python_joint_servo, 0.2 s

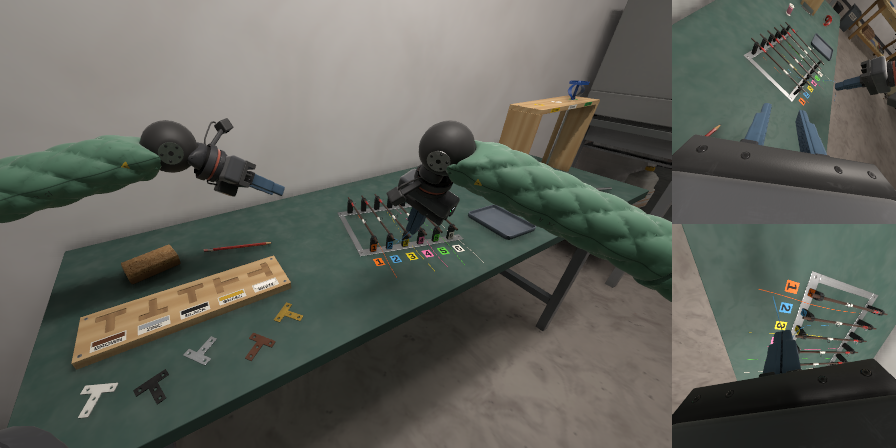R joints 79 23 -69 110 -109 97 -73, 717 87 923, 27 18 -95, 38 88 27, 0. L joints -45 89 55 131 -83 42 21, 638 384 996, 62 -54 -57, -45 -84 32, 36. Torso joints 496. Camera 143 38 1277, 78 32 -53, 37 -93 0
right.servo_j([1.386, 0.402, -1.206, 1.928, -1.899, 1.686, -1.283])
right.gripper.move(0.000)
left.servo_j([-0.786, 1.552, 0.962, 2.279, -1.449, 0.739, 0.362])
left.gripper.move(0.036)
torso.move(0.496)

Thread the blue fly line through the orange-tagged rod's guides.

right.servo_j([1.367, 0.389, -1.158, 1.959, -1.915, 1.703, -0.972])
right.gripper.move(0.004)
left.servo_j([-0.801, 1.646, 0.928, 2.241, -1.450, 0.698, 0.516])
